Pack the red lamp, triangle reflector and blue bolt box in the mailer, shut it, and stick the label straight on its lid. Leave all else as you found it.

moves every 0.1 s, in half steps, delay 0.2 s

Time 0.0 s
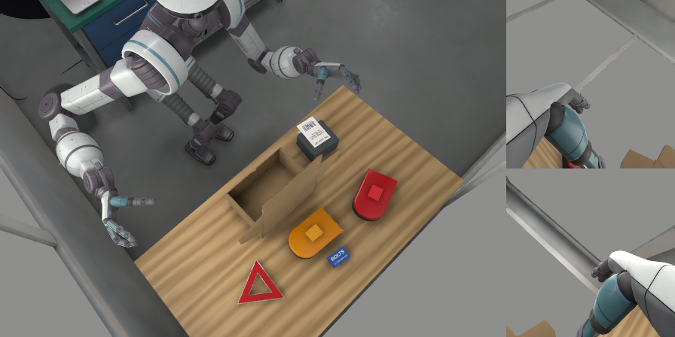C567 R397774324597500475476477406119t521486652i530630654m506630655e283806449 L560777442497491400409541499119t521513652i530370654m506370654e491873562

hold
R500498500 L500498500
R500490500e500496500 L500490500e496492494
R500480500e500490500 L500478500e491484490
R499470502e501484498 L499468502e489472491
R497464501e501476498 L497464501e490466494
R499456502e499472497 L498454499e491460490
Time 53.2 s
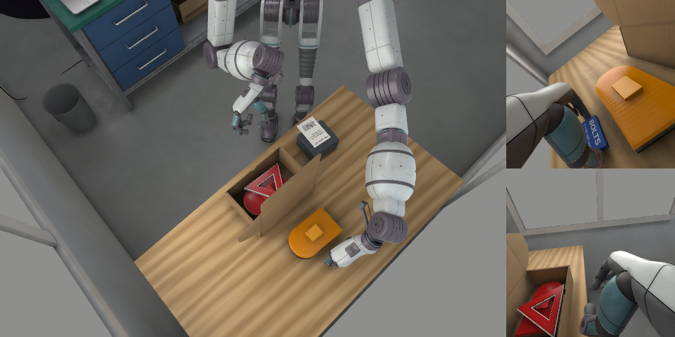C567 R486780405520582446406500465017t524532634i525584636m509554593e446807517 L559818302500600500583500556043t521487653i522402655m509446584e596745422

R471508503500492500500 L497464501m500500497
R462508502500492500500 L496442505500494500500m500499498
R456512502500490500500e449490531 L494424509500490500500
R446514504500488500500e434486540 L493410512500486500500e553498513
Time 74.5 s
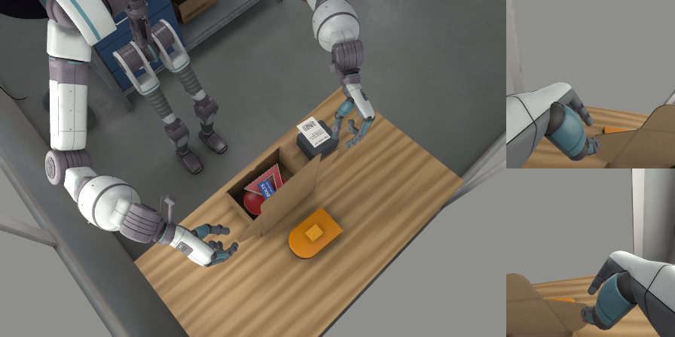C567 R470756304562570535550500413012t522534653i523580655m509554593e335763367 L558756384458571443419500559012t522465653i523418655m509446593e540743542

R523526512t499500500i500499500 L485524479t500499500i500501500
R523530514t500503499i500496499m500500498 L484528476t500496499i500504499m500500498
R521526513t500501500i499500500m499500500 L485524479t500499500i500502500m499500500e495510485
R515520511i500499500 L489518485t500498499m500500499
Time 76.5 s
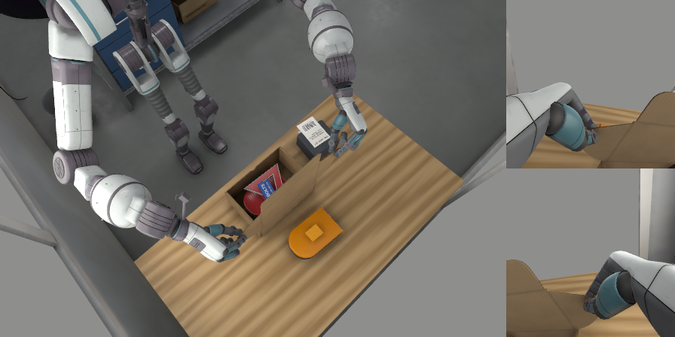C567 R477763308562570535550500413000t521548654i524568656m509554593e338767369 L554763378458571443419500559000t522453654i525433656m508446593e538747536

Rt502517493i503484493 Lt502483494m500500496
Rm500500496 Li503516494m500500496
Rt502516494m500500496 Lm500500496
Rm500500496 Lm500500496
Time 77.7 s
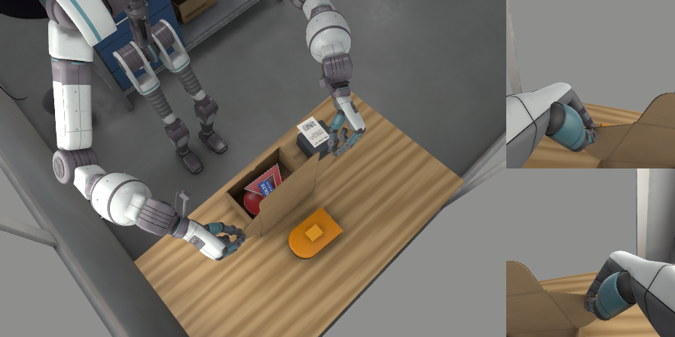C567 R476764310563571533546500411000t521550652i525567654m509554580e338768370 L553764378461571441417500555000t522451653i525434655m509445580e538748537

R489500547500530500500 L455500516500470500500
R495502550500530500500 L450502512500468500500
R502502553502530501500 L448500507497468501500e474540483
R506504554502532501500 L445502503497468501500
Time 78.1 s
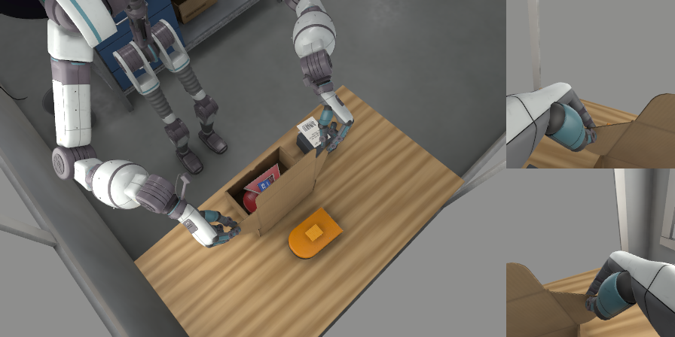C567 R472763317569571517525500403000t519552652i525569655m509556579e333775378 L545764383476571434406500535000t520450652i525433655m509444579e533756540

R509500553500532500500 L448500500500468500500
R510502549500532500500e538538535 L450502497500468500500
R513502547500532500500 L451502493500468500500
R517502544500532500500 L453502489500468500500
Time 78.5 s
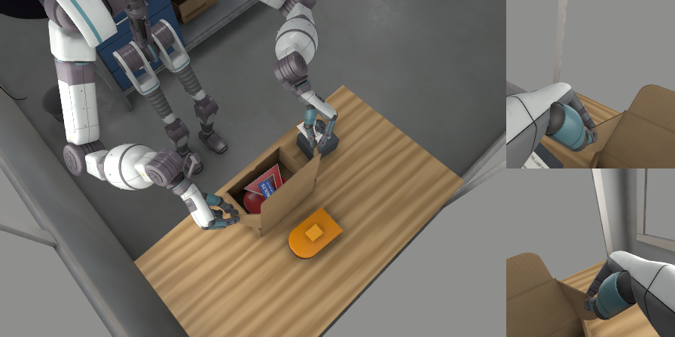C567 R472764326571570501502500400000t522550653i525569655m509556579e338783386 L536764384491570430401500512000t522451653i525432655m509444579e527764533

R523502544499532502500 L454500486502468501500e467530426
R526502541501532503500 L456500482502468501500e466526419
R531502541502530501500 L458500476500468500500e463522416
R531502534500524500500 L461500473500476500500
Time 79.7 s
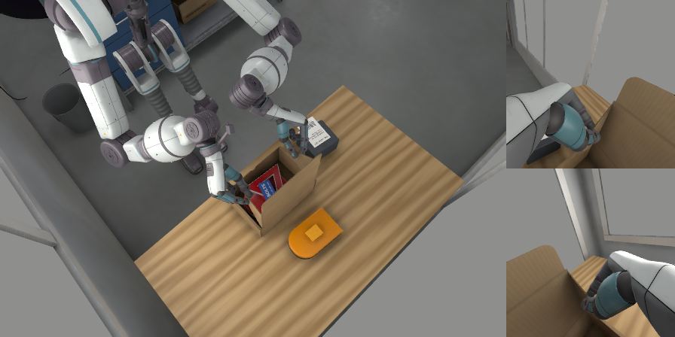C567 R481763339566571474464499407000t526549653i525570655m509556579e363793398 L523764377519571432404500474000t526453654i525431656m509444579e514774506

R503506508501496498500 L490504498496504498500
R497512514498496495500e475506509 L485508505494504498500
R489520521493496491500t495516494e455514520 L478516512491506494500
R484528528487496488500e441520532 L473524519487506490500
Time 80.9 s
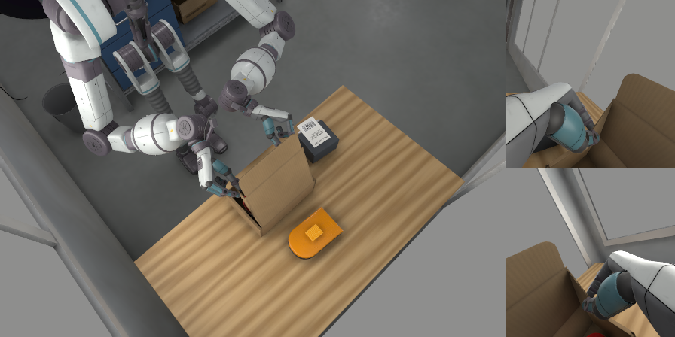C567 R472776349578549461463486408000t524547654i525570655m509556579e336801416 L514776387531549419405514472000t523455654i524432655m509444579e509783527

R484550508487496488500e451502536 L492546520487504488500
R487546505489496489500e460502535 L497544518489504491500
R492536503490496494500e469498524 L499534513492506493500
R495528502493494497500e476496512 L500526506496506494500
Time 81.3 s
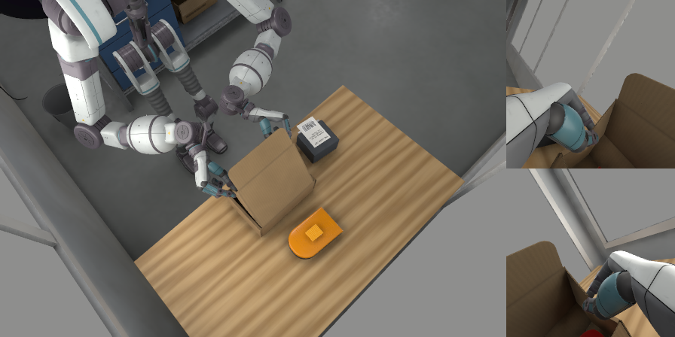C567 R467784350582537457462480410000t523548654i525569655m509556579e326802424 L513784392535538414406520471000t522454653i525432655m509444579e506786535

R499516502e485496500 L499514502
L498510499500504500500
hold
hold
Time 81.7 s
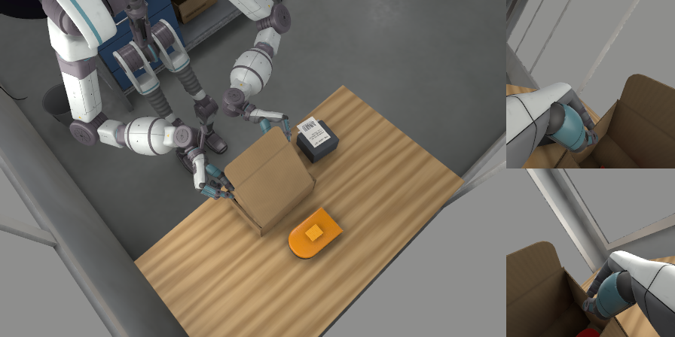C567 R466787351584534457463478410000t522547654i525569655m509556579e323802426 L513787393534534413407522472000t521454653i525432655m509444579e506786539

Li503517494
L497502497t499492497i501508497
Lt500501500i500499500
L498502499
L497500501
L497498507t500501500i500500499
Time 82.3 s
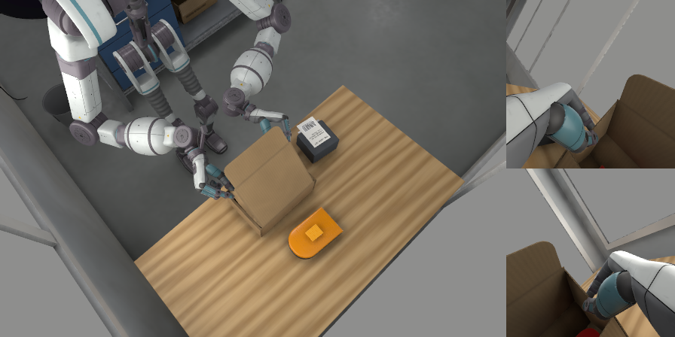C567 R466787351584534457463478410000t522547654i525569655m509556579e323802426 L513787393534534412406522473000t522455654i524431655m509445579e506786539

L496496516i500499500
L492490529t500505499i500496499m500500502e508492523
L489482539501500498500t500508500i499491500m500501506e511488531
L481474542505504493500t500510500i499488500m500501505e515484532
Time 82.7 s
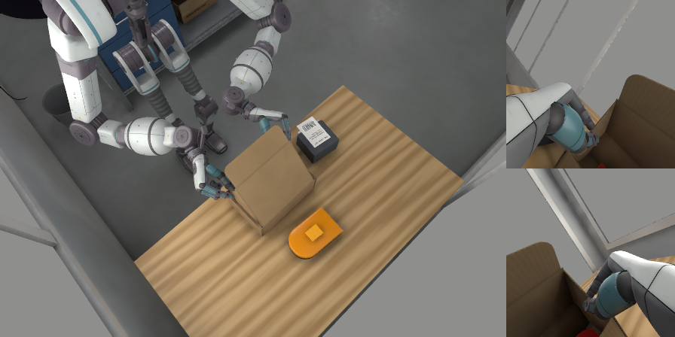C567 R466787351584534457463478410000t522548654i526569655m509556579e323802426 L512787395533535412406522473000t522456654i524428655m509445579e507785542

L470466535509508489500t500509500i499489500m500501509e517482528
L461456527515514485500i499494500m499500505e524478521
L455446516519518480500m499499505e529474509
L453444509523522475500m500501504e534470501
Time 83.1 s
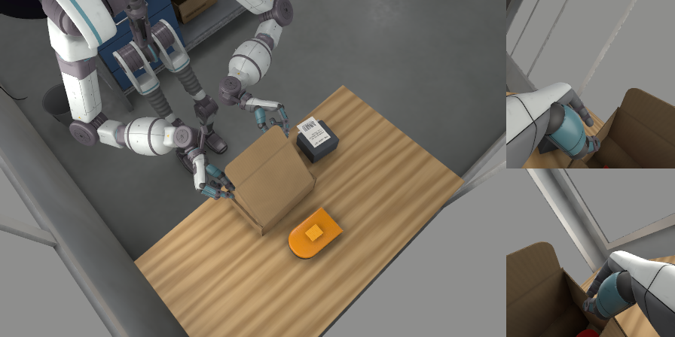C567 R466787351584534457463478410000t522548654i526569655m509556579e323802426 L507781403532537413407528478015t521467653i523417655m509446587e510782547

L454442503523522475500m500500503e536468491
L458440498523522475500m500500503e537466483
L461438490521522474500m500499502e536464476
L462438487521522474500e538462470
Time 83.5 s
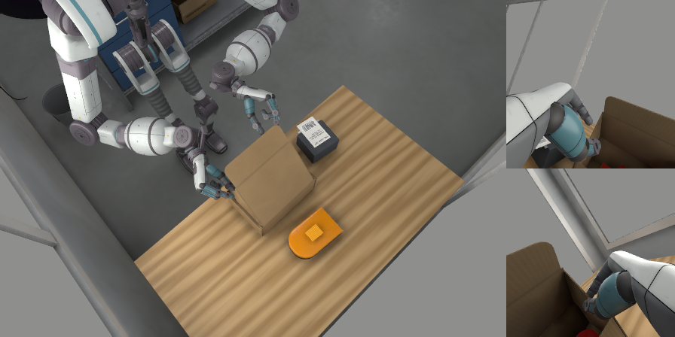C567 R466787351584534457463478410000t522548654i526569655m509556579e323802426 L497769405526547415411545498017t521468653i523415655m509446591e517775546

L466438482523522475500
L470440479523522475500
L472444473523524475500e538454455
L477450467523524475500e540448449
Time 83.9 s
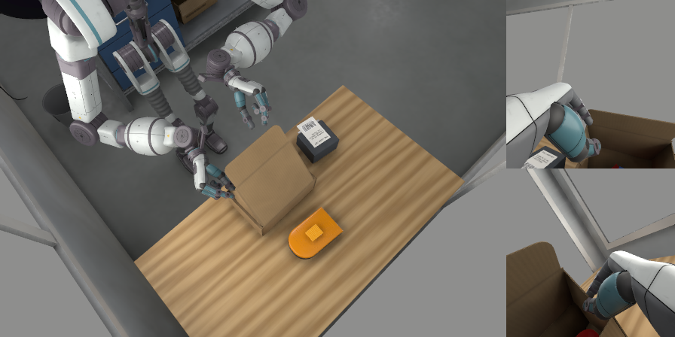C567 R466787351584534457463478410000t522548654i526569655m509556579e323802426 L489757402523556420422559519018t521468653i523415655m509446593e524768538

L482454460522522477500e539444447
L488466454522522477500e534444449
L492476451523522475500e532444453
R502504501 L499492450523522475500e531446461
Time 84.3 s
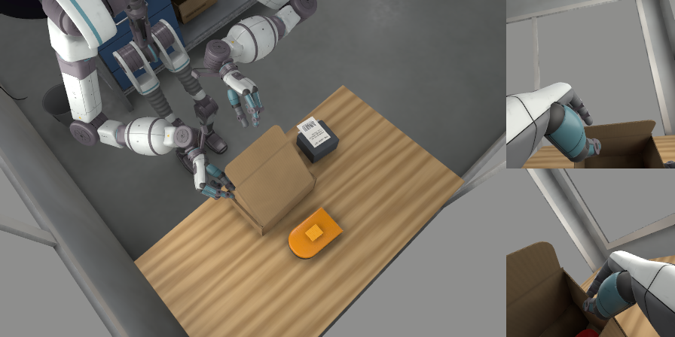C567 R466787351584534457463478410000t522548654i526569655m509556579e323802426 L485747395521565427437567541018t521468653i523415655m509445593e532757528

L506502448522522477500e529446466
L512514449522522477500e525448476
L515522452520520478500e521454480
L513520464515516485500
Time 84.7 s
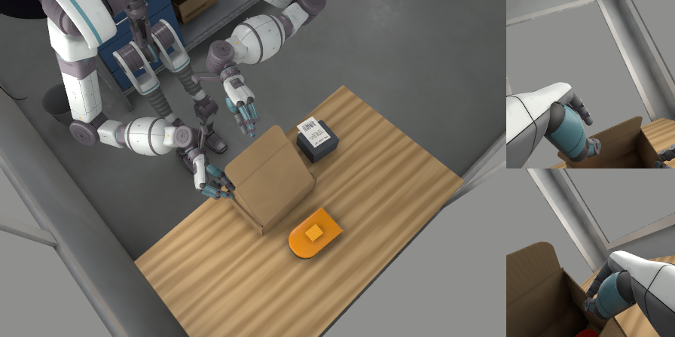C567 R466787351584534457463478410000t522548654i526569655m509556579e323802426 L485746385523572435457567560018t521468653i523415655m509445593e538747520

L509518478510510491500
L506510490506506496500
hold
L503500499500500500500
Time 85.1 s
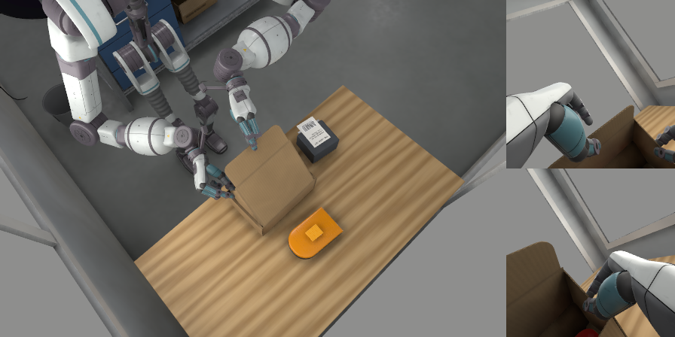C567 R466787351584534458463478410000t522547654i526568655m509556579e323802426 L487750378525576440470565570018t521468653i523415655m509445593e540742518

L502500501
L502502501
L501510503498498499500
L498518504496496498500
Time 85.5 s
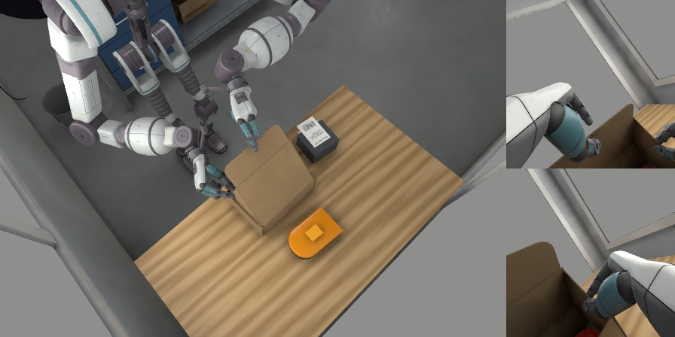C567 R466787351584534458463478410000t522547654i526568655m509556579e323802426 L487750378525577441471564571018t521468653i523415655m509445593e540742518

L494530509494498498500
L492536514491500496500
L488544519485500494500e482540534
L485544520480500492500e477546536
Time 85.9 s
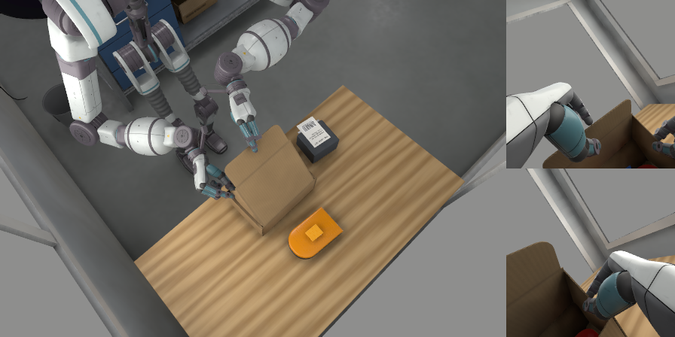C567 R466787351584534458463478410000t522547654i526568655m509556579e323802426 L486755380527574438471567568018t521468653i523415655m509445593e538747521

L484548517478500491500e474552537
L485554515478500491500e470556537
L490556509478500491500i500504500e469552533
L496560505480500492500i501506499e469546528
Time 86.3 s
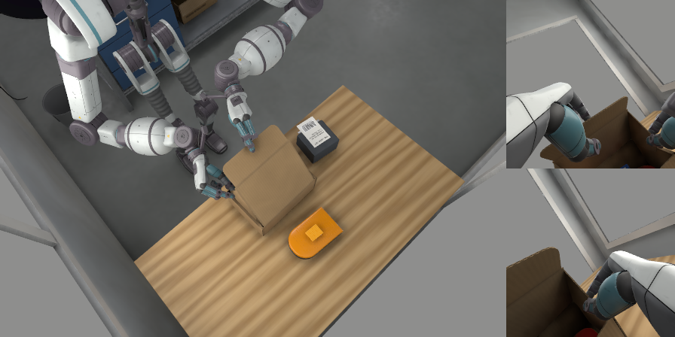C567 R467788351584535458463478410000t521547654i525568655m509556579e323802426 L483763383531562428476578557020t521468653i522411655m509445593e533757528

Rt499518493 L502564496481500492500e472540521
L506562490483500493500i501507499
L511556483485500494500i501507499
L516552481485500494500
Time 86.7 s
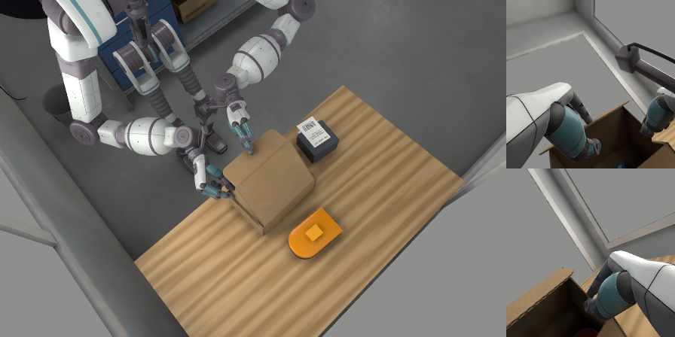C567 R467788351584535458463478410000t521547653i525568655m509556579e324802426 L483774383535549420481587545019t521468653i522413655m509445593e527765532

L516540481489500495500i501507499
L511524485493502497500
L502502494i501507499
L498486504499500502500e507492499
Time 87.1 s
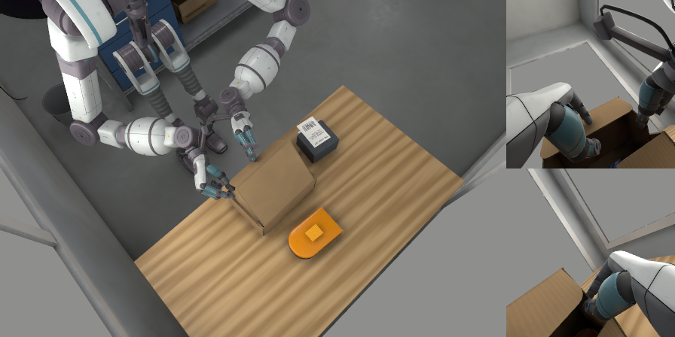C567 R467788351584534458463478410000t521547653i525568655m509556579e324802426 L486781380536541416484591538018t521469653i523415655m509445593e523769532

L498472506i500505500
L498468504i500503500
L500472500i499500500
L501480498i499498500
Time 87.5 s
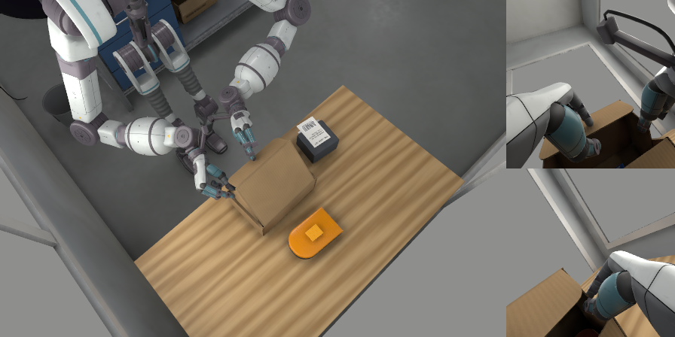C567 R467787351584534458463478410000t522547653i525568655m509556579e324802426 L485776381536540416484591537015t521469653i523421654m509445593e525768532

L501490498i499497500
Li499496501
hold
Li499497500
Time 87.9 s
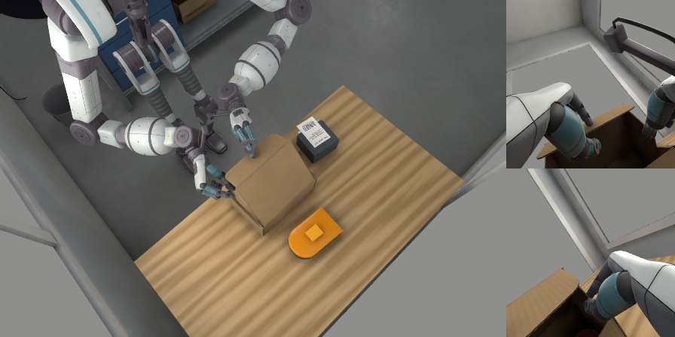C567 R467787351584534458463478410000t522547653i525568655m509556579e324802426 L485774381536541416484591537016t521468653i523418654m509445593e525767532

Li499498500
Rt499512496i501489496 Li499498500
Rt500503499i500497499 Li499498500
R497500501t500499500i500501500
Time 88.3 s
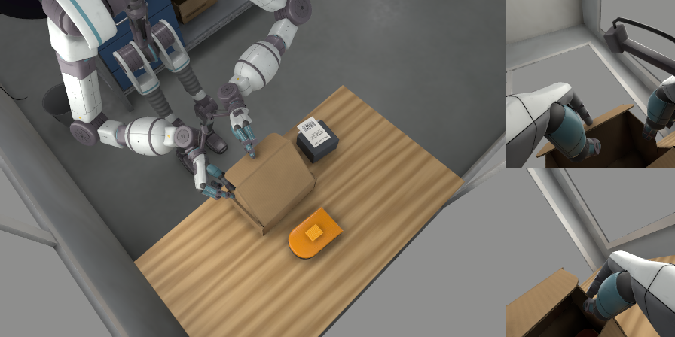C567 R467787351584534458463478410000t522547653i525568655m509556579e324802426 L485774381536541416484591537018t521468653i523415655m509445593e525767532

hold
R495498502t499499500i500501500
R490496504
R480492507t499497500i500503500
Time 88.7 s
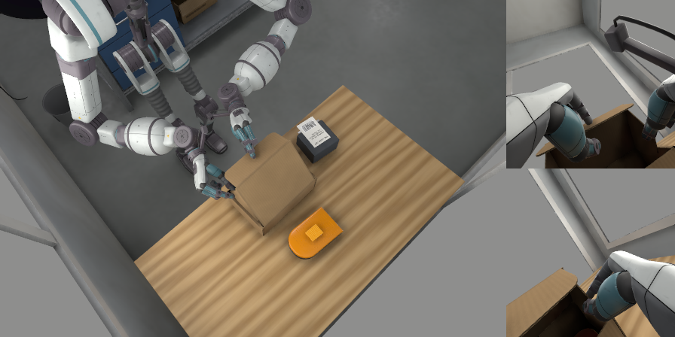C567 R466787351584535458464478409000t522545654i525570655m509556579e323802426 L485774381536541416484591537018t521468653i522414655m509445593e525767532

R468486511t499493499i499507500m500499505 Li500501500
R455482510502498501500t499490499i498510500m500499509
R446472500507494503500t500488499i498512500m500499509e435464469
R446462489512488507500t500489500i498512500m500501505
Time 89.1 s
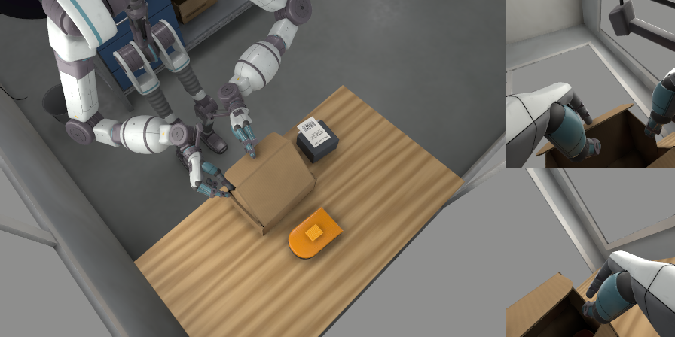C567 R460785353584535459464478409007t521538653i524576655m509555583e317800427 L485773381536541416484591537018t521468653i522414655m509445593e525767532

R453448472518482514500t500490500i498512500m500500503 L501500498i500502500
R469440466523476518500t500490500i498512500m500500503e434402371
R492430462525472519500t500490500i499511500m500500503e458392353
R514432465527472519500t500489500i499511499e487394357
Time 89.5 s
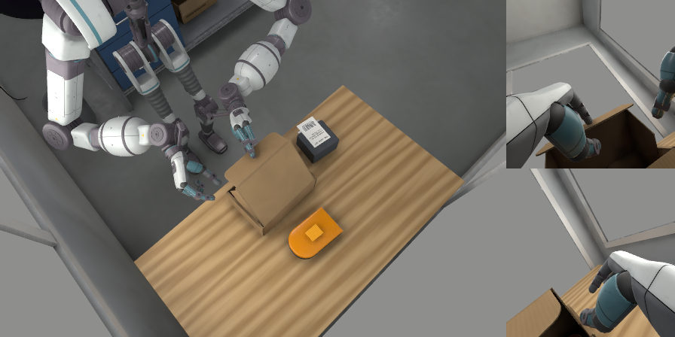C567 R451776349585546473476487404027t521525653i522591655m509555589e303786409 L485773381536540416484591537018t521468653i522414655m509445593e525767532

R537438468527474519500t500491500i500509499m500500502
R555440471525474519500i500506500m500499502e559446397 Li500502500
R571452475527474519500e589476420
R582460479527472519500
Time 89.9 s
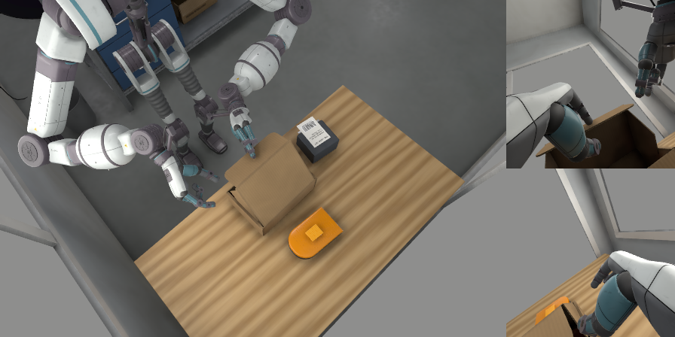C567 R457764343580559497495502400044t521514653i521602654m509555592e306769384 L485773380536540416484591537018t521468653i522415655m509445593e525767532

R588472480527472519500
R588490480527474519500t500499500
R587504482527474518500 Li500502499
R587514482526474517500
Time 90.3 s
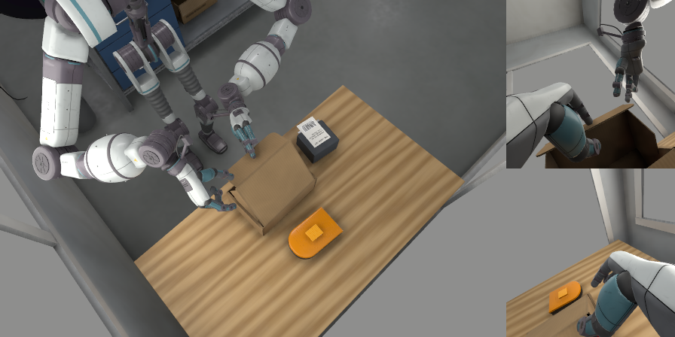C567 R474758341570568524513521403045t521513653i521603655m509554593e328764370 L485773381536541416484591537018t521468653i522415655m509445593e525767532

R587528484526474517500
R586540485525474519500
R582550484525474519500
R580558485525474519500
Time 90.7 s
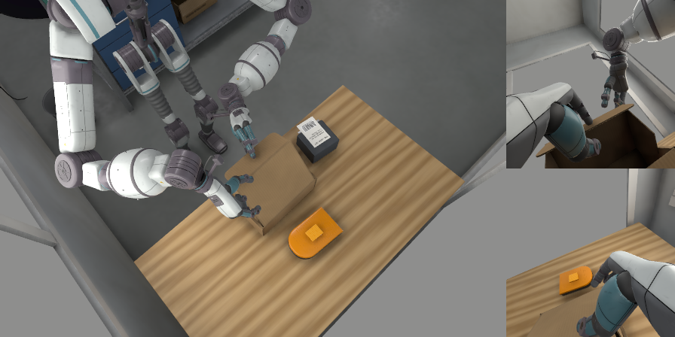C567 R491763339554569548526541413046t521513653i521603655m509554593e351761363 L485773380536541416484591537018t521468653i523415655m509445593e525767532

R576566488526476517500
R572568493523476518500
R566570497523476518500
R561566503523476518500
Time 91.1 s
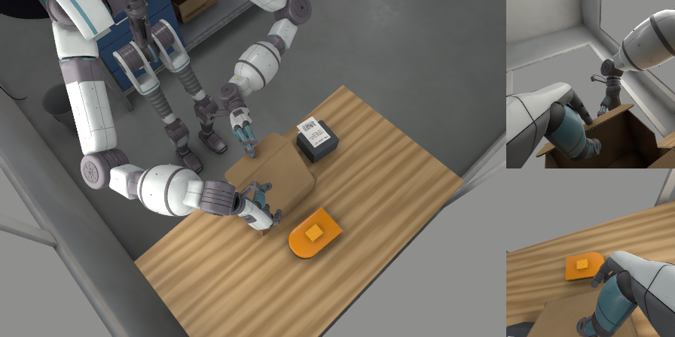C567 R506776338534564569535560428046t521513653i521603655m509554593e375757363 L485773380536541416484591537018t521468653i523415655m509445593e525767532

R554562511523476518500
R545552516520478515500
R531536515514484512500 Li500501500
R517524511510490508500
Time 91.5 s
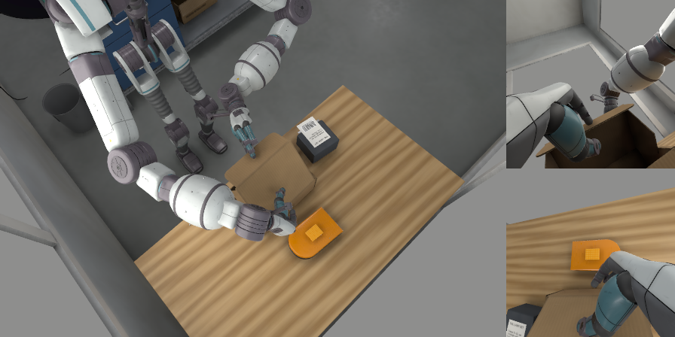C567 R516787341513554584538575446046t521513653i521603655m509554593e398750366 L485773380536541416484591537018t521468653i523415655m509445593e525767532

R507510505
R502504501
hold
hold
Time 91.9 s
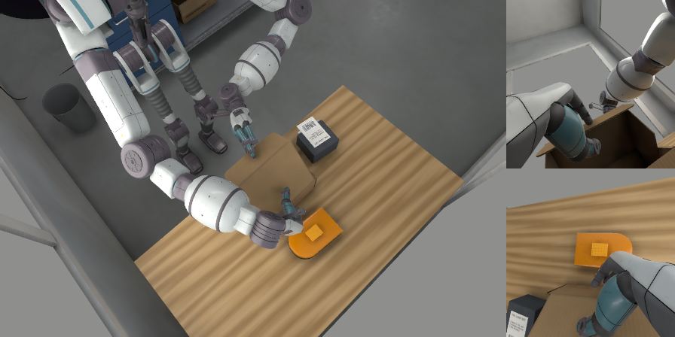C567 R518790343507550586538579451046t521513653i521603655m509554593e405747367 L485773380536541416484591537018t521468653i523415655m509445593e525767532

R496500505 L499504502
R489500511 L496510505
R482500517 L494516509
R479498520498500499500 L494522509
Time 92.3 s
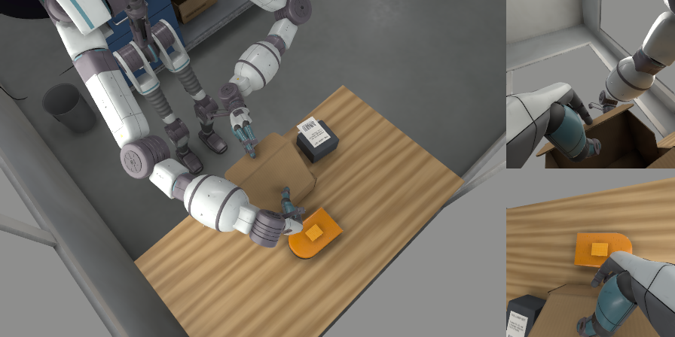C567 R517791344507550586538579451046t521513653i521603655m509554593e403749367 L485774381536541416484591537018t521468653i523415655m509445593e525768533

R480500518496500498500 L496530505506498502500e497504501
R486500514495500496500 L499540502509498504500e499502497
R493502508494500493500 L504544495513500505500i500502500
R494504509492500493500 L507550492515500506500
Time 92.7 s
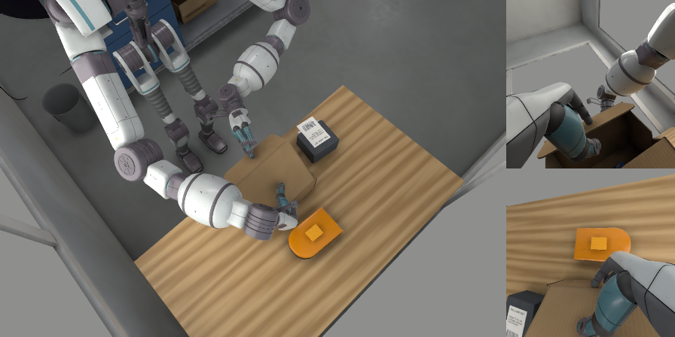C567 R513790347508553585539576449047t521513653i522606655m509554593e396753367 L484779382536543417482590539018t521468653i523414655m509445593e524769533

R494504509490500492500i499496500e469514496 L510542491517500507500i500503500
R493506506491500490500 L510536491517500507500
R493506506491500490500i499495499 L507528492515500506500
R495508507489500489500i499494499 L504526495513500505500
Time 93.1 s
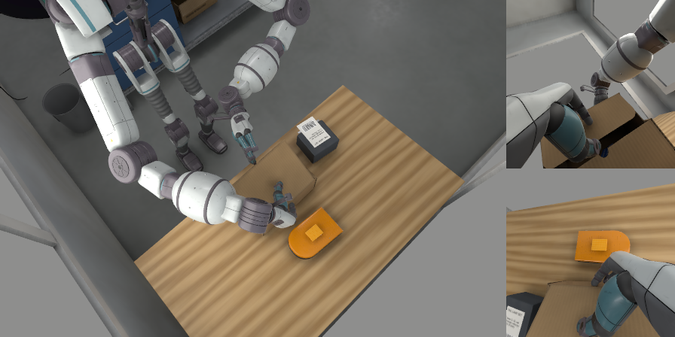C567 R513791348512558581544570443047t521513653i522606655m509554593e390756366 L485788381534553422479585548017t521468653i523417655m509445593e524769533

R495506507489500489500 L501522498511500505500i499499500
R493506508489500489500i499494500 L499520502509500504500i499498500e504496495
R493506508489500491500 L497520503i499497500e502498496
R493508506489500491500t500501500 L496518505506500502500
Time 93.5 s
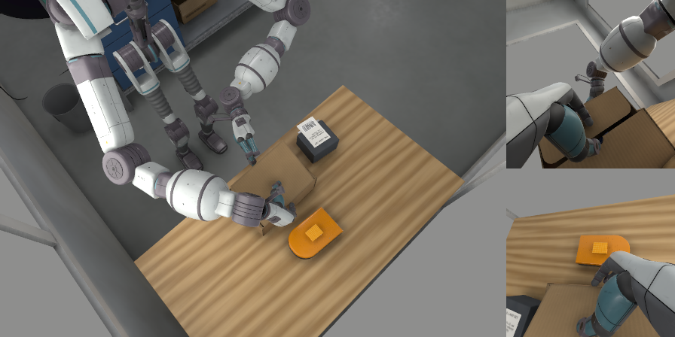C567 R512792349517563576550561438047t521512653i521605654m509554593e384760367 L485793382532559426476581554016t521468653i523418654m509445593e524768533

R495506507490500492500i500494500 L496514505i499496500
R497506507494500493500i500494501 L496510505i499496501
Li499495501
R501506503498500499500i500494501 Li499494501
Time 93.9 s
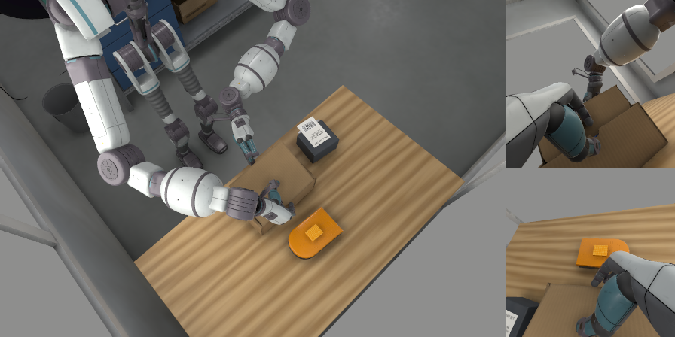C567 R511792349521567572553554435047t522512653i521604654m509554593e379763368 L484796383531561427476579556016t521468653i523418654m509445593e524769533

Rt498502500i500493500
Rt499504500i501497500
R498506504t499506500i501496500m500500499 L501500498t500498500i499498501
Rt499505500i501497500 L497498503i500499500
R498506506500502500500t499501500i500499500 L490494509t501492499i501505499m500500498
R498508506497502497500t499499500i500501500m500500501 L481490520t501486497i502512497m500501496
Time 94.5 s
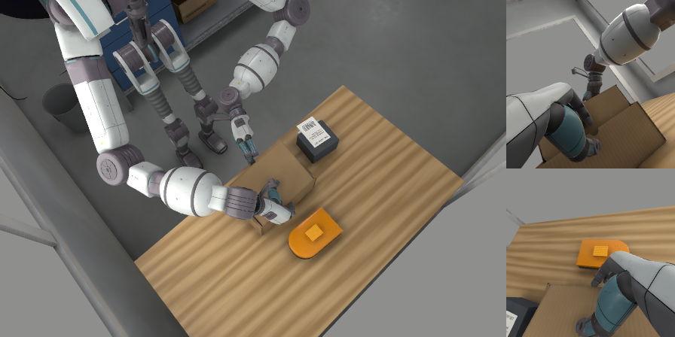C567 R511792349521567571553553434047t523512653i521604655m509554593e379763368 L484796383531561427475579556016t522468653i523417655m509445593e524769533

R496508505493500495500t499498500 L473486530t501483495i502515496e499502513
R495510507487500490500t498499500 L464484539t501487496m500500496e498502516
R497510507484500487500 L466484542t499510503i499491503m500500503e497504518
R495512507482500482500t497500500 L477488545500498500500i498487504m500500503e498502527
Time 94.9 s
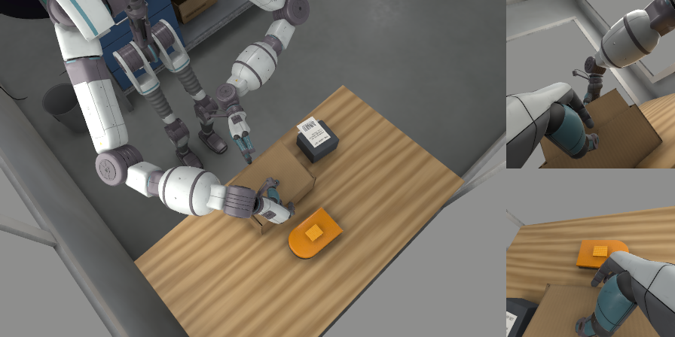C567 R511792350523568569554550433049t524511653i521605655m509554593e376765368 L479794388531561427475579556000t523453650i525430651m509446589e523770536

R495512507478500480500t496500500 L497494549502498501500m500500503e502494538
R496510505476500479500 L528502553502496501500m500499502e512480555
R498510506478500480500 L556510559502494501500e520468568
R498514506480500481500t495501500 L574516563502492501500e523458576
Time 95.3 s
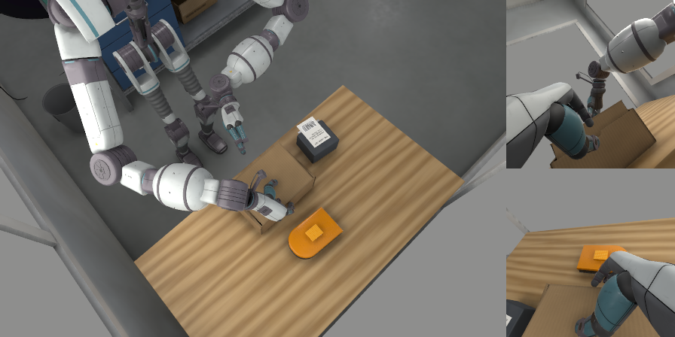C567 R510794350532574560559534427049t523510653i521605655m509554593e368769370 L476792397532562428475579556012t521465654i523419655m509446592e524768544

R497514503480500481500 L582518564502492501500e521452580
R497512503483500484500 L585520563502492501500e520448579
R497510501487500488500 L584522564504492502500e517448576
Rt496501499 L584522564504492502500e514448573
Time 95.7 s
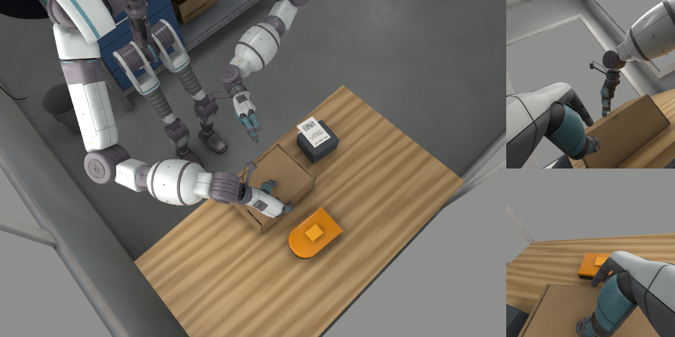C567 R510795351541576550563516424049t522510654i521605655m509554593e361773374 L491795411535563431471578556013t522465654i523419655m509445593e528759560

R500512500497500497500 L586522563504492502500e513448570
R503506499t495502499 L587520562504492502500e510446567
R502496496t494502500 L587520562504492502500e506446561
R499482493496500498500t494502500 L582518557502492501500e504450554
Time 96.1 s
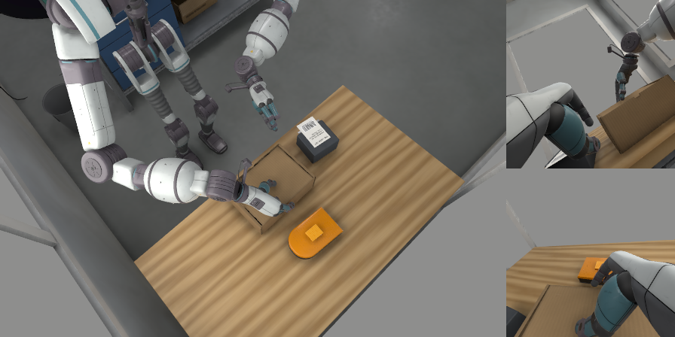C567 R510795351544576547563511423050t523510653i521605655m509554593e359774374 L508799425538565434468576556013t522465654i523419655m509445593e530748574

R486470488497500497500t496502500 L574516552502492501500e502458544
R462468476497496492500t502500500 L556512538502492501500e501470530
R439470464497494486500t504499500 L537506526502494501500e501480518
R420478457496494483500 L517506511
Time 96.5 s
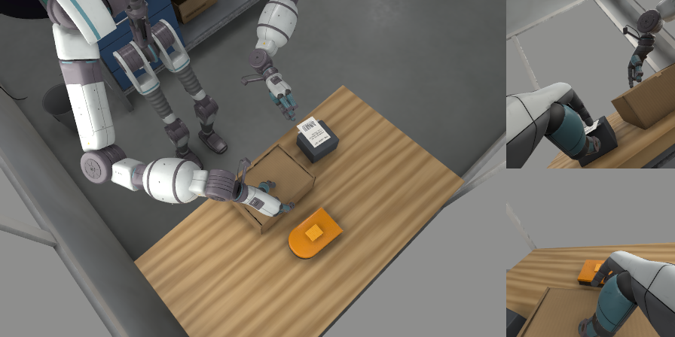C567 R508791349545576546564509423048t517512653i521605655m509554593e356773373 L524803436541566437464575555013t522465654i523419655m509445593e530739584

R416486457498492484500 L505504504
R433486462497494486500
R454492475499496491500
R479498489500498496500
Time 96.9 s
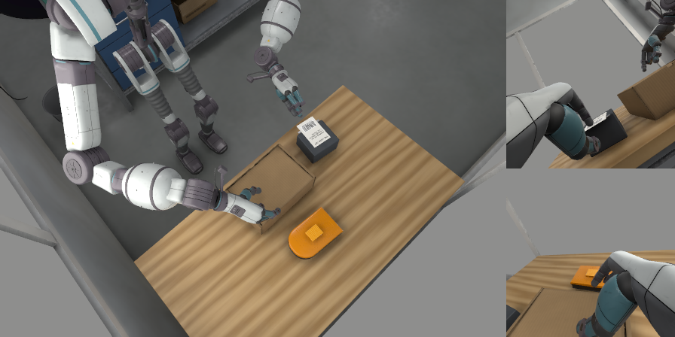C567 R493786340551572547568500426049t521511653i521605655m509554593e340770372 L527803439541567438463575555013t522465654i523419655m509445593e531737585

hold
hold
hold
Rt500503500 L503500493t500496499i500501500
